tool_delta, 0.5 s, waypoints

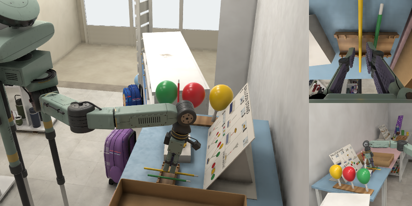R 48 822 989, -20 98 5, -24 0 -97, 24. Base. Camera 877, -1 48 87, 100 2 0

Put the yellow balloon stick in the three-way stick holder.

R500499528500500500476
